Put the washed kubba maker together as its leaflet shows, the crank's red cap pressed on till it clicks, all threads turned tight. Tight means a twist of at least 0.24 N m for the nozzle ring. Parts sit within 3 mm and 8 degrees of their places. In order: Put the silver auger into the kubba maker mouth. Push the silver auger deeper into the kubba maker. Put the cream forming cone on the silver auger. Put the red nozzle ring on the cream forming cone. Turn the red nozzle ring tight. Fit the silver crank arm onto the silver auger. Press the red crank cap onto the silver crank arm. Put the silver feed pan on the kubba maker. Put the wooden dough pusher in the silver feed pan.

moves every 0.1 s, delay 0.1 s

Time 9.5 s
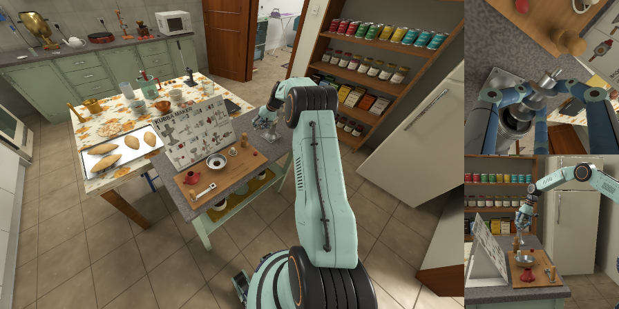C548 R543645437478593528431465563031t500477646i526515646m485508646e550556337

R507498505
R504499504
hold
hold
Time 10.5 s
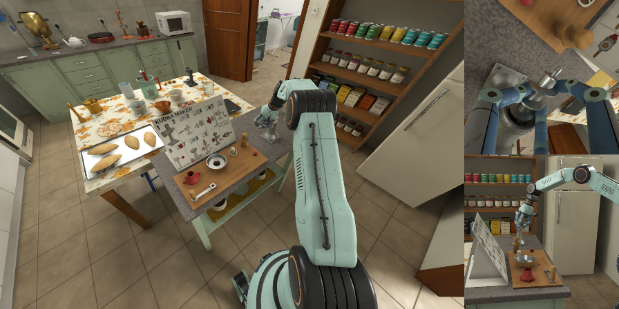C548 R545645439478593528431464563032t500477646i526515646m484508646e552559338

R499496499501496498500t500496500i504503500m496503500
R499495499501496498500t500488500i511506500m484511500
R500493498501496499500t500487500i507504500m486509500
R502489496t500487499i502501500
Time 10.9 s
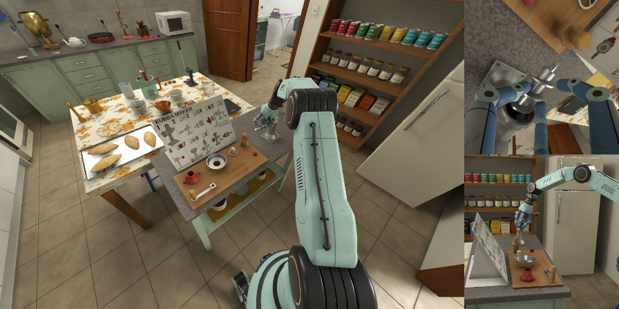C548 R545643439478593529427465559049t500468647i533519646m475513647e552557338

R504486495500499500500t500495500i497499500m496503500
R502490497t500501500
R500497499i498499500
R500500500t500503500
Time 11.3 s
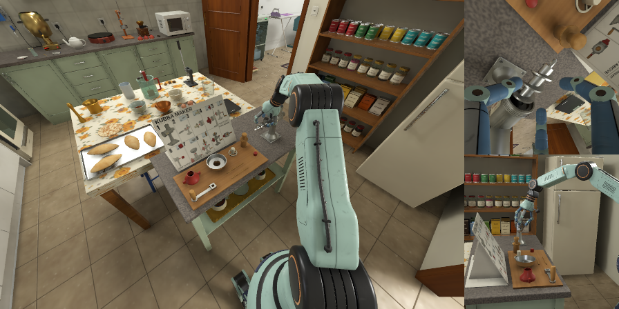C548 R546638437478593529426464558059t500461646i532519646m468518647e552555336

hold
R499500499500500499500t500504500i496498500m504498500
R495497497500501495500t500504500
R490495495500501491500t500504500i496498500m505498500
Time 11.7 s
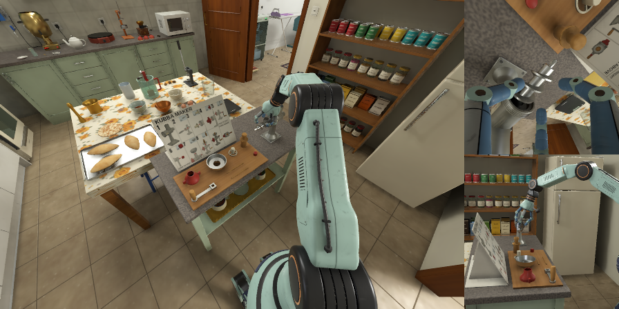C548 R545639437479594529426466558054t500465646i530518646m470517647e550553335

R486496493500502487500t500504500i496498500m504498500
R484499492500502485500t500504500i496498500m504498500
R483501492501501483500t500504500i496498500m504497500
R482504491502501482500t500504500i496497500m504497500
